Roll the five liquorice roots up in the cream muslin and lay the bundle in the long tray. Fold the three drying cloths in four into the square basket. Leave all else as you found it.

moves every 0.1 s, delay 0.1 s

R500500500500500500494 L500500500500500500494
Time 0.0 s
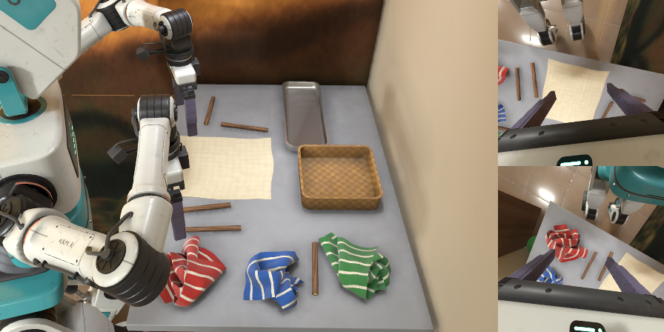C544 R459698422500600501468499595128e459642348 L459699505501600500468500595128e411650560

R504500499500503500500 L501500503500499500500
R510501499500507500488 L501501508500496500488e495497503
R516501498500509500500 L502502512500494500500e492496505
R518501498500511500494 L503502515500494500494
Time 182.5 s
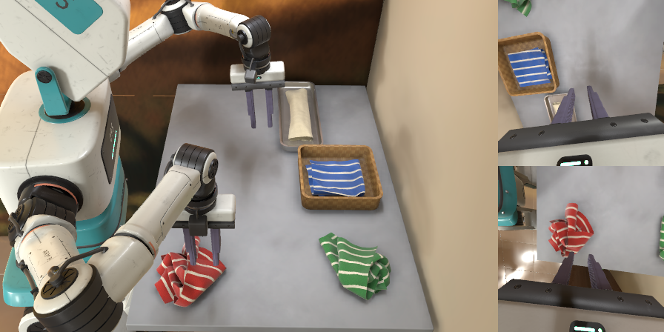C544 R477708399500600500600500498034e447637330 L509701501509600500400509501031e454650556

R487510516
R487510516
R488510515501501500500
R489510514
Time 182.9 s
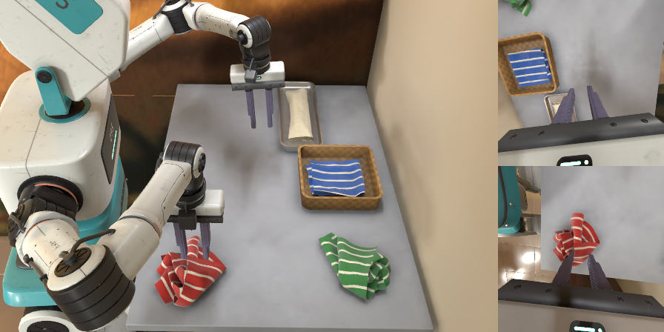C544 R471713406500600499600500497034e451633335 L509701501509600500400509501031e454650556

R489510513
R491508511
R493507508
R496506504
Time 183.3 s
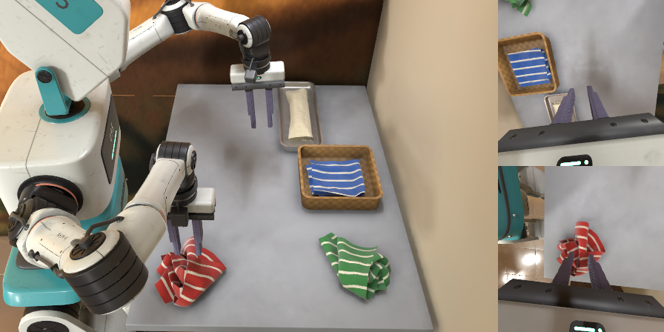C544 R467717411500600500600500496034e454631339 L509701501509600500400509501031e454650556

R499505502
hold
R500501500
R500500500500501500500
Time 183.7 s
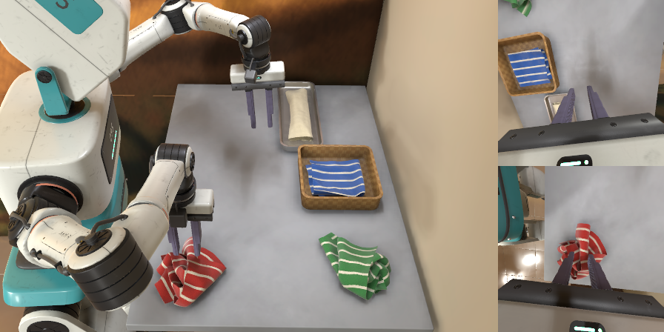C544 R466718412500600500600500496034e456631341 L509701501509600500400509501031e454650556

hold
hold
R501503499
R502505498
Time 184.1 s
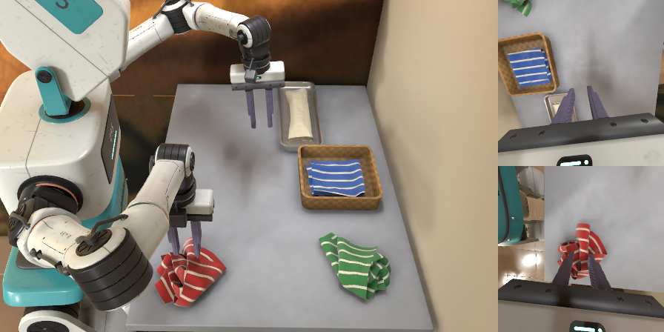C544 R466719412500600500600500495034e456631341 L509701501509600500400509501031e454650556

R502507497e500500500
R502508498
R501507499
R500507499
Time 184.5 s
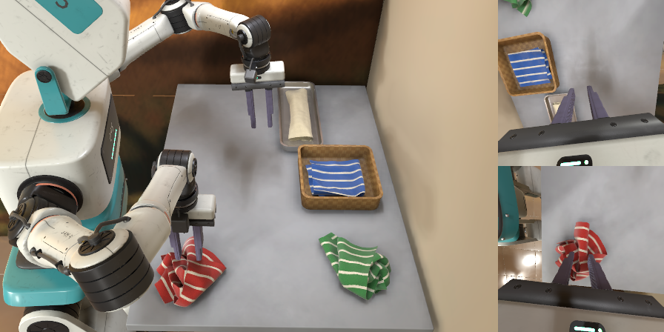C544 R467722411500600500600500495034e456632340 L509701501509600500400509501031e454650556

R500506500
R500505500
hold
hold
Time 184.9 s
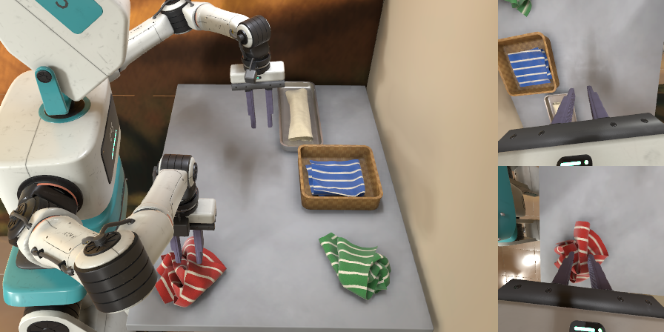C544 R467724411500600500600500495034e457633341 L509701501509600500400509501031e454650556

R500500501500500500490
hold
hold
hold
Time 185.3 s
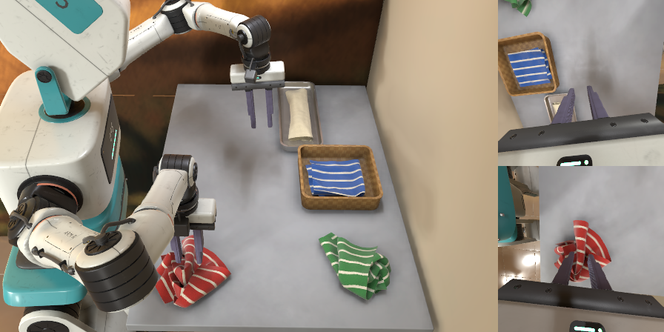C544 R467724411500600500600500495034e457633341 L509701501509600500400509501031e454650556

hold
hold
R500500500500500500490
hold
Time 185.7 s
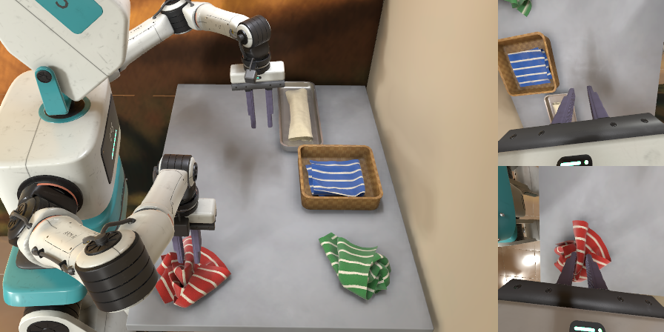C544 R467724411500600500600500495016e457633341 L509701501509600500400509501031e454650556

R500500500500500500493
R500500500500500500493
R500500500500500500495
hold
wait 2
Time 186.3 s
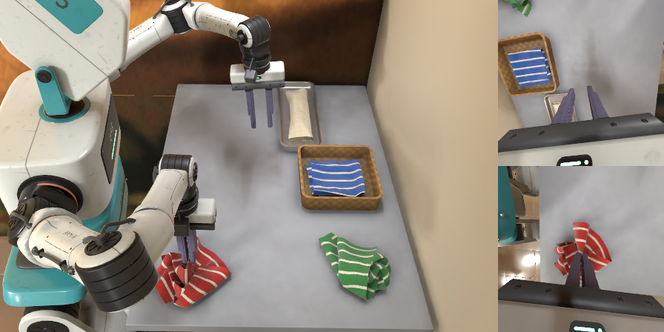C544 R467724411500600500600500495005e457633341 L509701501509600500400509501031e454650556

hold
hold
hold
hold
R500500500500500500514
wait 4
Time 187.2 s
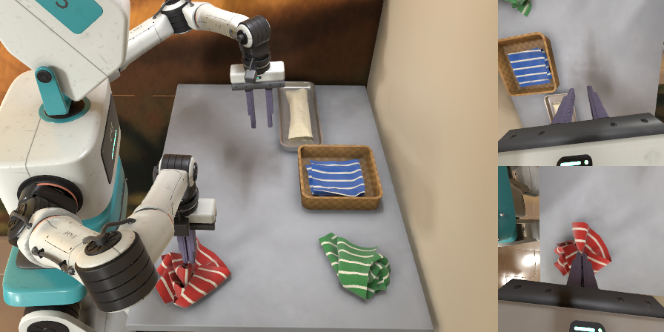C544 R467724411500600500600500495005e457633341 L509701501509600500400509501031e454650556

hold
R501497499
R503491499
R505486498
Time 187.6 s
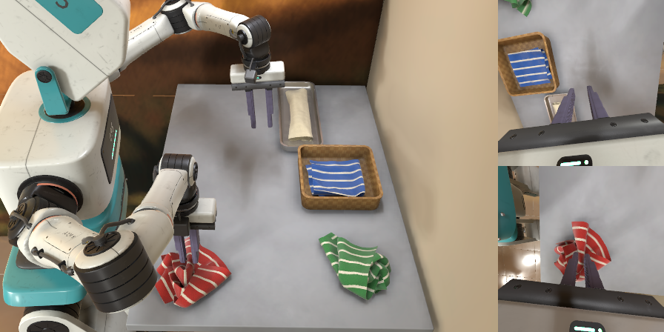C544 R467723411500600500600500495016e457633341 L509701501509600500400509501031e454650556

R506484497
R508486497500500500515
R510490496
R510494495
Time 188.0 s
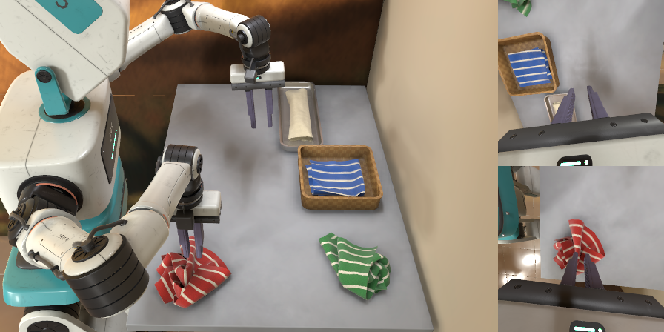C544 R471717410500600500600500495016e455632339 L509701501509600500400509501031e454650556

R510496496
R509497497
R507498497
R505498498
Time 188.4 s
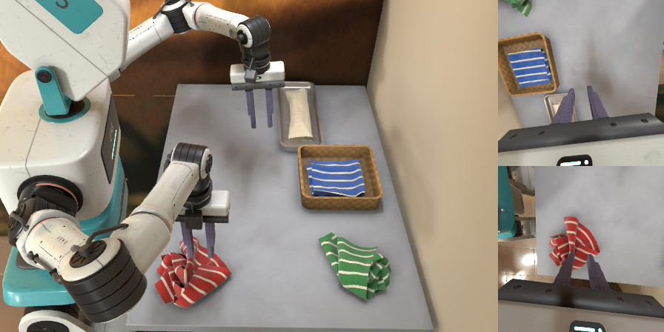C544 R475715408500600500600500495031e454633337 L509701501509600500400509501031e454650556

R502499499
hold
hold
hold
R497502506500499500500
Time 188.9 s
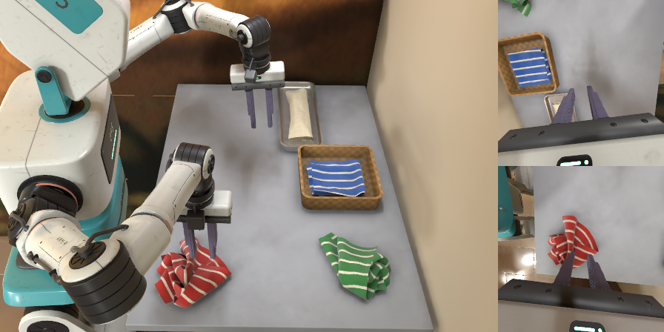C544 R476715408500600500600500495031e454633337 L509701501509600500400509501031e454650556

R493504512500498500500e506493511
R490505516500498500500e508491515
R490505518500498500500e510492517
R489506519500497500500e511493519
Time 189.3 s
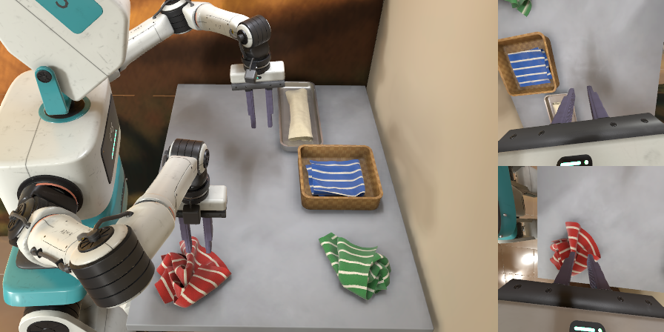C544 R472716413500600500600500498031e456631341 L509701501509600500400509501031e454650556

R488508521500497500500e512494520
R487509521501497500500e511495521
R488510520501497500500
R489512519500498500500
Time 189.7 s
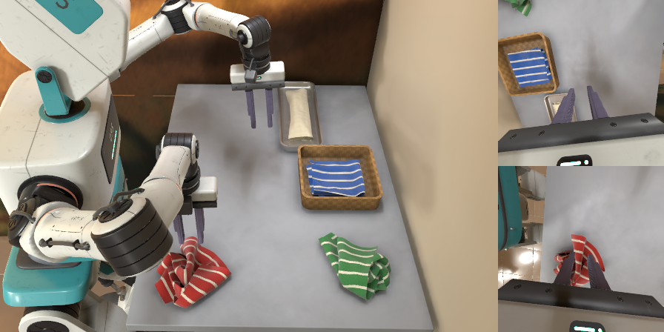C544 R467720422501600500600499502031e461628351 L509701501509600500400509501031e454650556

R490514518500498501500
R492514515501498501500
R494513511501498500500
R496511506
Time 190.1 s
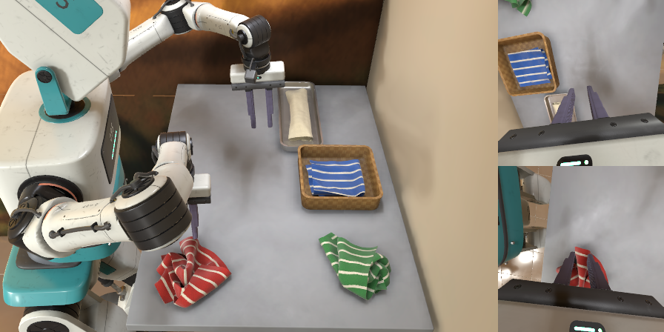C544 R463726429500600500600500505031e467628360 L509701501509600500400509501031e454650556

R499510502
R500510500
R500511499
R500511499
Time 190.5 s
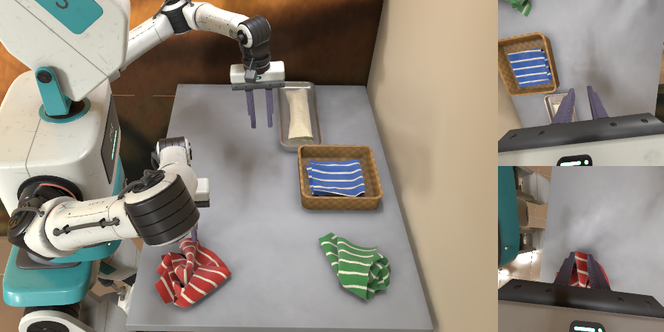C544 R463731430500600500600500506031e470630364 L509701501509600500400509501031e454650556

R500511500
R500509500
R500506500e501499504
R500504500
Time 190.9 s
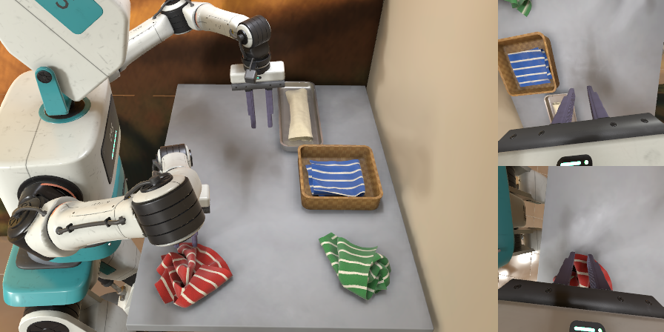C544 R462735430500600500600500506031e471631366 L509701501509600500400509501031e454650556

R501503500
R500502500
R500502500500500500495
hold
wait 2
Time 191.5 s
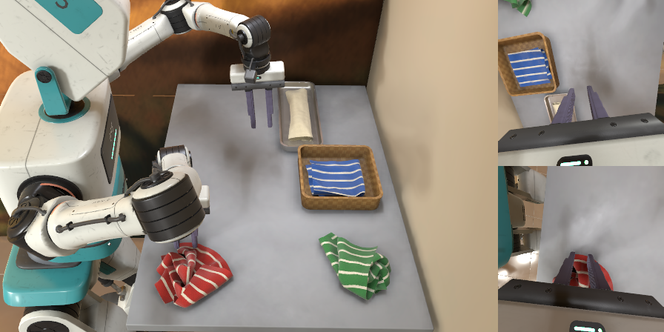C544 R463736430500600500600500506031e471631366 L509701501509600500400509501031e454650556

hold
hold
R500502500500500500496
hold
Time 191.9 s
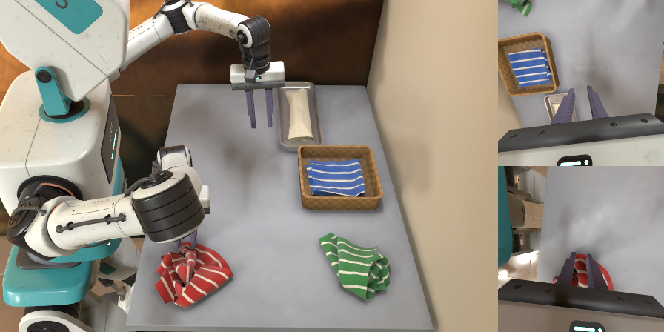C544 R463736430500600500600500506026e471631366 L509701501509600500400509501031e454650556

hold
R500502500500500501496
hold
hold
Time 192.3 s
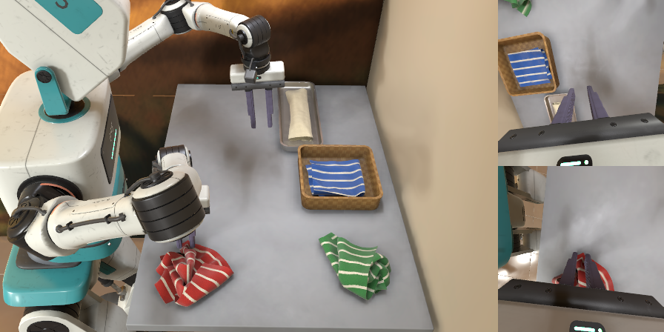C544 R463735430500600500600500506019e471631366 L509701501509600500400509501031e454650556

R500502499500500500495
hold
hold
R500502499500500500496
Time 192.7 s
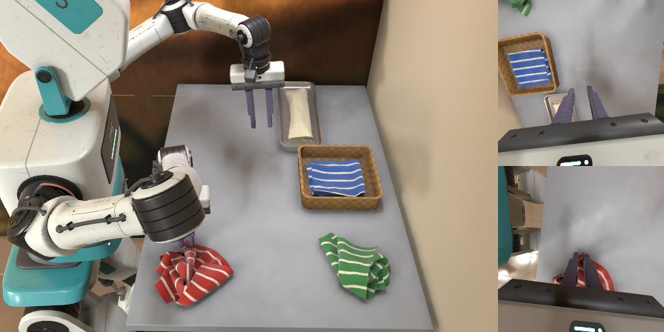C544 R463735430500600500600500506014e471631366 L509701501509600500400509501031e454650556

hold
hold
R500502500500500500497
hold
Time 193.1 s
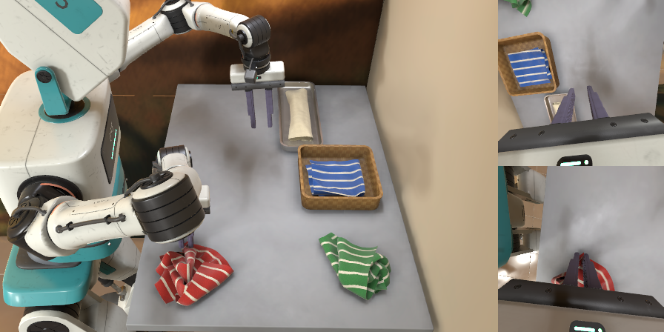C544 R463735430500600500600500506011e471631366 L509701501509600500400509501031e454650556

hold
R499502499500500501495
hold
hold
